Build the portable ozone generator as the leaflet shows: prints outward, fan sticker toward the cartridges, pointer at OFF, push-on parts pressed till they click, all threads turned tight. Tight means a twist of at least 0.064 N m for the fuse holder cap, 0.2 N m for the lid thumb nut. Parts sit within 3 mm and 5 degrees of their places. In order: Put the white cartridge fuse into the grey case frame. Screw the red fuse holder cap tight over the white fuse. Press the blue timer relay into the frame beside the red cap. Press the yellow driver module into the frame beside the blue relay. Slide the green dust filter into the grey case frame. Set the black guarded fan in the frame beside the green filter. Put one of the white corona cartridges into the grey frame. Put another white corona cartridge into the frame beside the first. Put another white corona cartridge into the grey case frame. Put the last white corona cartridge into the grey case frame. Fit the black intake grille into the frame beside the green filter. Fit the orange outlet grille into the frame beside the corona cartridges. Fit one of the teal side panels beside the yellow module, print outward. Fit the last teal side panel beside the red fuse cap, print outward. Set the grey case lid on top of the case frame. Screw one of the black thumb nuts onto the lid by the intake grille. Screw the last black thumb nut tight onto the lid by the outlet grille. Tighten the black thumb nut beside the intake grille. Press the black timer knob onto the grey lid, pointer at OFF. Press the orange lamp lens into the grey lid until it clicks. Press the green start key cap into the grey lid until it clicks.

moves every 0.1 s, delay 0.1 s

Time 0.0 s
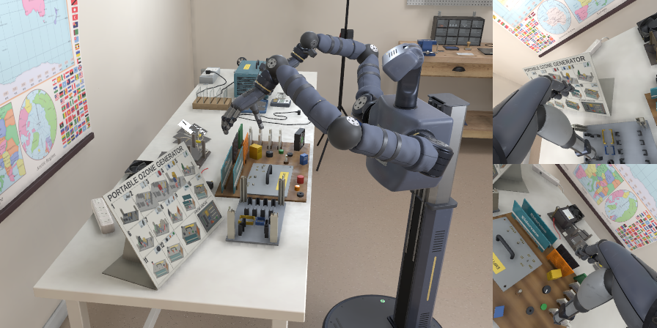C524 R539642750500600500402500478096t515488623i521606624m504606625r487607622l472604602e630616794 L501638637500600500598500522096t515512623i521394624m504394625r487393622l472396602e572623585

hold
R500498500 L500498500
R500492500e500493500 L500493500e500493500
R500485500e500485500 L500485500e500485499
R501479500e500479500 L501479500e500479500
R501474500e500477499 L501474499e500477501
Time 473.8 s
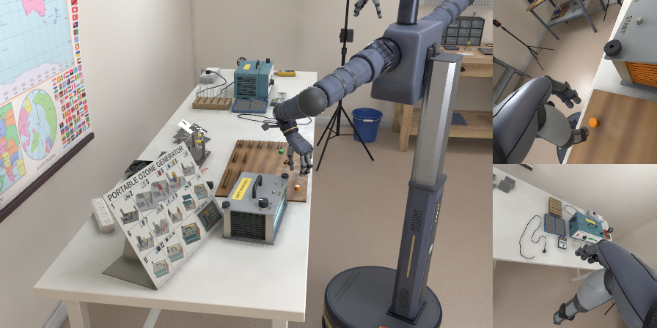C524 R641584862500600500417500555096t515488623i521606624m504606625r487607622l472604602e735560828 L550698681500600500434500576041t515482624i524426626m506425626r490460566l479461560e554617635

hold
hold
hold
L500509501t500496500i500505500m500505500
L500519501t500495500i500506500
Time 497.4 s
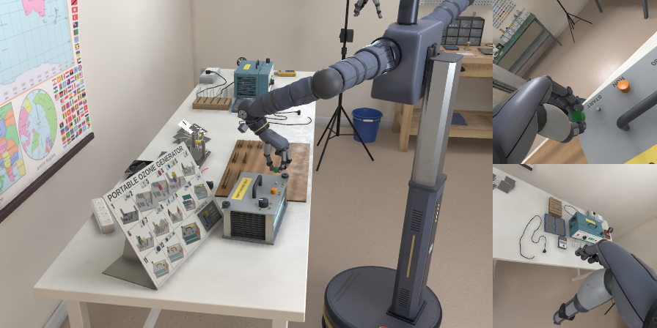C524 R641584862500600500417500555096t515488623i521606624m504606625r487607622l472604602e735560828 L529680646503600499406503533014t515471625i524442625m506441625r490457556l478458551e564598623

L499512494
L499506499
hold
hold
hold
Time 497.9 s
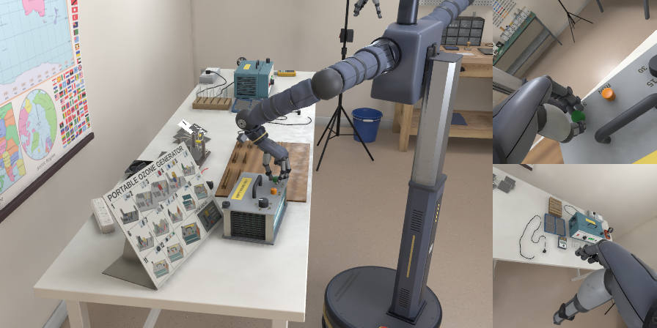C524 R641584862500600500417500555096t515488623i521606624m504606625r487607622l472604602e735560828 L528685641503600499405504531014t515471625i524442625m506441625r490457556l478458551e564599623

hold
L500500500501500501500
L501501499502500501500
L502501499502500501500
L502501499502500501500
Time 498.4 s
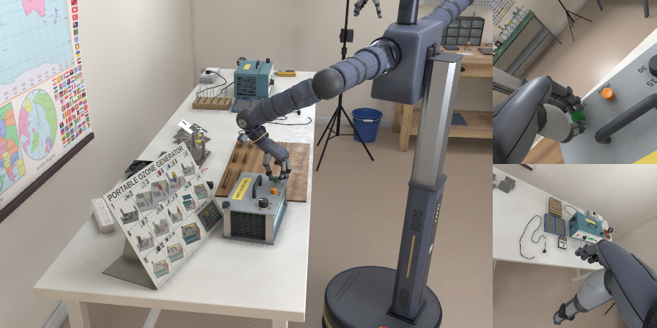C524 R641584862500600500417500555096t515488623i521606624m504606625r487607622l472604602e735560828 L528685640502600500405502531014t515471625i524442625m506441625r490457556l478458551e564598623

hold
hold
hold
L499502500
L499504500
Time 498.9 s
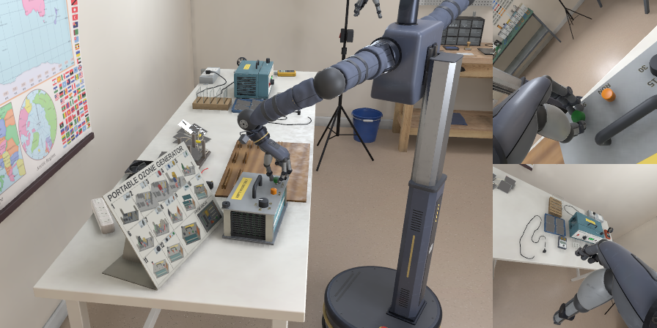C524 R641584862500600500417500555096t515488623i521606624m504606625r487607622l472604602e735560828 L529686640501600502405501531014t515471625i524442625m506441625r490457556l478458551e565598622

L500506500
L500505500
L500503500500499500500
hold
hold
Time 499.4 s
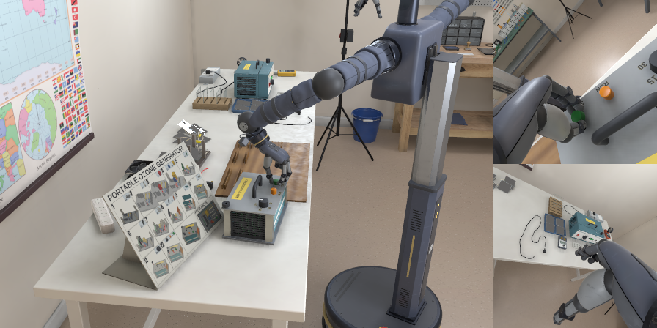C524 R641584862500600500417500555096t515488623i521606624m504606625r487607622l472604602e735560828 L529688640502600502405501531014t515470625i524442625m506440625r490457556l478458551e564599623

Lt499494499i499501500m500504499
Lt499500500i500501500m500501500
Lt500502500i500499500m500499500
Lt500503500i500497500m500497500
Lt500503500i500496500m500496500
Lt500506500i500490500m500492500r500501502l500501501
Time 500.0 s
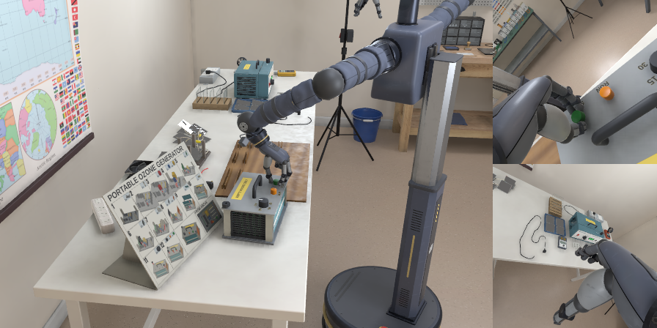C524 R641584862500600500417500555096t515488623i521606624m504606625r487607622l472604602e735560828 L529688640501600502405501531018t515473625i524441625m506439625r490457556l478458551e564598623

Lt500503500i500491500m500493500r500500504l501503503
Lr500501505l501502505
Lr500501503l500501504
Lr500503504l500500502
L500497500r500502503l500500502
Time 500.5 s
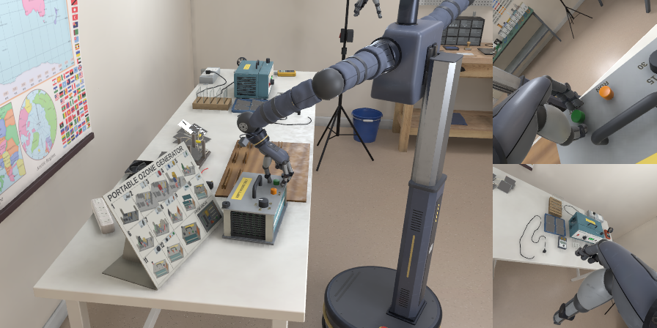C524 R641584862500600500417500555096t515488623i521606624m504606625r487607622l472604602e735560828 L529688640502600502405501531031t515477625i524431625m506430625r490458561l479461555e564599623

L500491500r500502503
L503488499r500500502
L508490498499500501500r500500502l500500502
L511495497
L511500497499500501500
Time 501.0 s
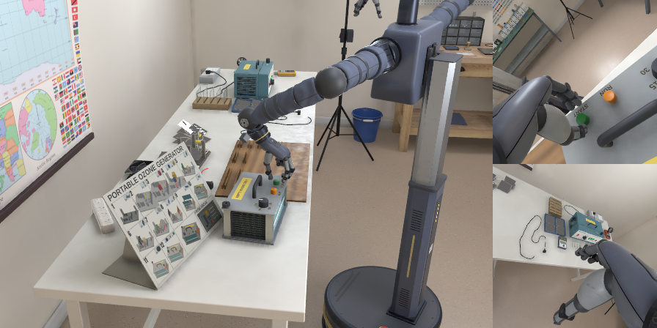C524 R641584862500600500417500555096t515488623i521606624m504606625r487607622l472604602e735560828 L530684640501600501405500531031t515477625i524431625m506430625r490460565l478461558e566597621

L508505498l501500501
L503508499
L500510500
L500513500t500498499
L500514500
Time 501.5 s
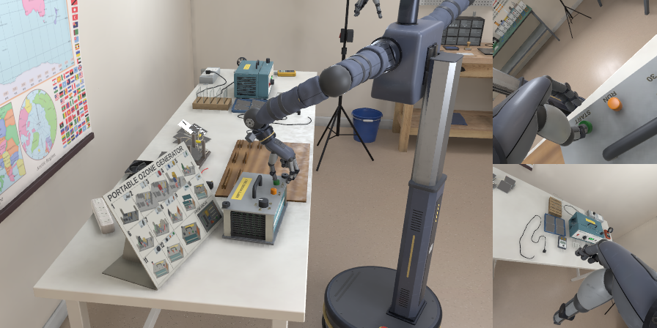C524 R641584862500600500417500555096t515488623i521606624m504606625r487607622l472604602e735560828 L533685639499600500405499531032t515477625i524431625m506430625r490460566l479461559e568596620

L500514499
L499509498
L500502498t498498501
L496497500
L491495503
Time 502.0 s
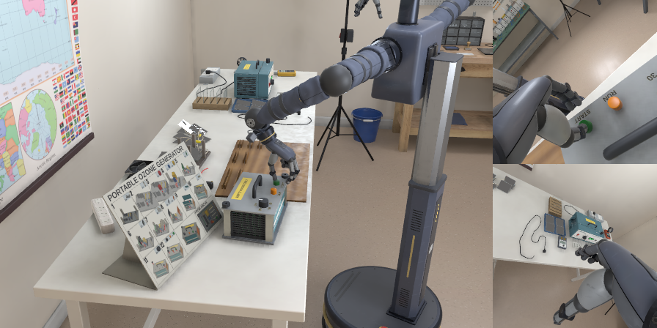C524 R641585862500600500417500555096t515488623i521606624m504606625r487607622l472604602e735560828 L533685639498600501405498531031t515477624i524431625m506430625r490460566l479461559e569595620

L488497505
L490502505t500501500
L494507503
L498511500
L499510499
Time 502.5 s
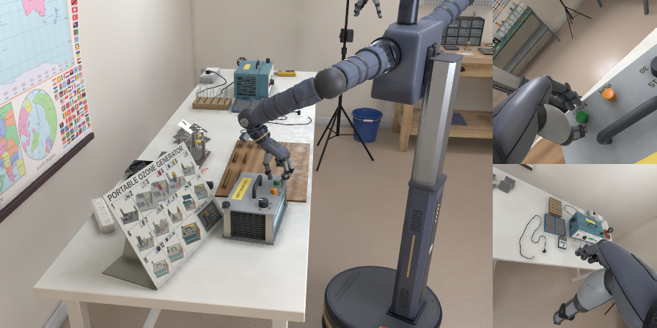C524 R641584862500600500417500555096t515488623i521606624m504606625r487607622l472604602e735560828 L529685641500600500405500531030t514476624i524431625m506430625r490460566l479461559e565598622

hold
hold
hold
hold
hold
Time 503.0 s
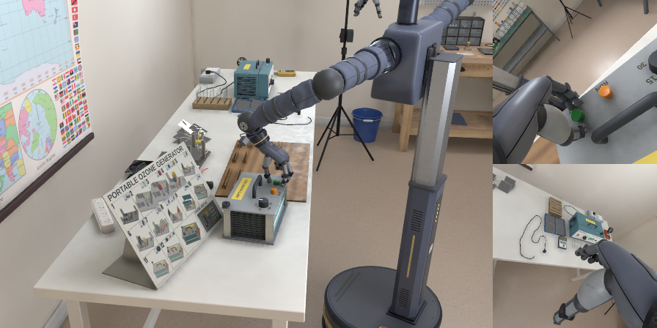C524 R641584862500600500417500555096t515488623i521606624m504606625r487607622l472604602e735560828 L528688640500600500405500531031t514476624i524431625m506430625r490460566l479461559e564598623

Lt501495500i500504500m500504500
Lm500505500
Lt501495500i500505500m500505500
Lt500495500i500505500m500505500
Lt500496500i500505500m500505500
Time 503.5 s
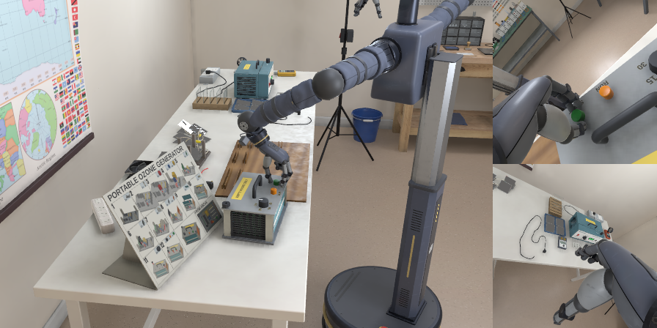C524 R641584862500600500417500555096t515488623i521606624m504606625r487607622l472604602e735560828 L528688640500600500405500531022t515472624i524434625m506435625r490460566l479461559e564598623

Lt500496500i500505500m500505500
Lt500501500i500505500m500500499
Li500503500m500499499
Lt500494498i499501499m500504498
Lt501489497i499503498m500506498r500499498l500500498
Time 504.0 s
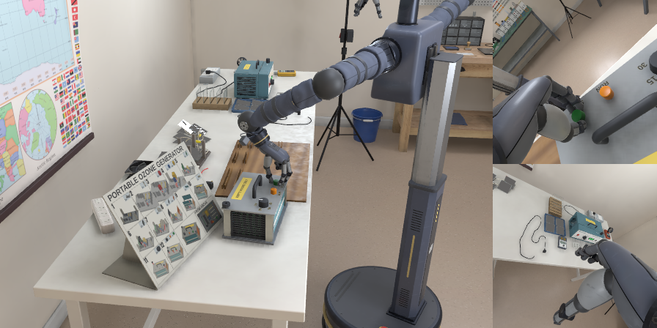C524 R641584862500600500417500555096t515488623i521606624m504606625r487607622l472604602e735560828 L528688640500600500405500531018t515471625i524440626m506436625r490460566l479461559e564598623

Lr500500497
L500499500t500492498i499504499l501500497
L500498500r500500497
L500497500r500500497l501499498
Lt500491498m500506498l500500498
L500497501t501490498r500500497l500500498
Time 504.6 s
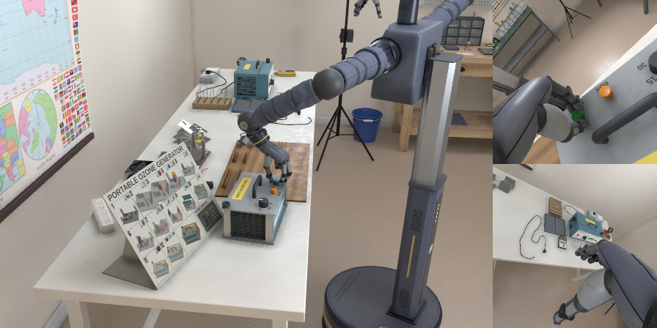C524 R641584862500600500417500555096t515488623i521606624m504606625r487607622l472604602e735560828 L528687640500600500405500531015t515469624i523440625m506437625r490460562l479461556e564598623

Lt501489497i499505498m499507497l500500498
Lm499508497r500499497l500499498
Ll500499498
Lt500492498i500504499m500506498
Lt500497499i500501499m500502499r500500501l500501500
Lt500501500i500499500m500499500r500501501l500501501
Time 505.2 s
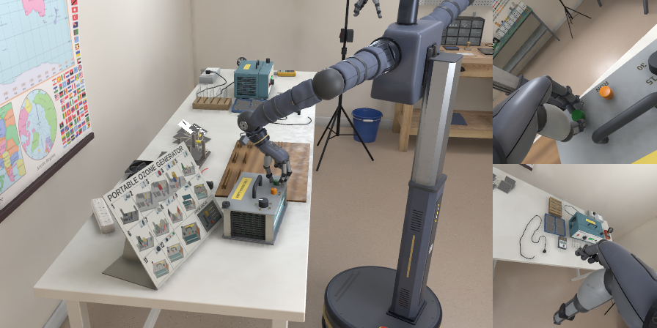C524 R641584861500600500417500555096t515488623i521606624m504606625r487607622l472604602e735560828 L528687640500600500405500531015t515468624i524440625m506437626r490459558l479460552e564598623

Lt500502500i499497500m500498500
L501499500t500503500i500497500m500497500
Lt500504500i500496500m500496500
Lt500506500i500493500m500495500r500500502l501500502
Ll501501503
